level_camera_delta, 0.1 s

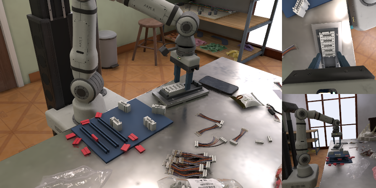R 160 470 844, 1 100 1, -50 0 87, 54. Camera 1271, 1 52 85, 100 -1 0

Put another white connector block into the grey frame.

R497488495500508500501
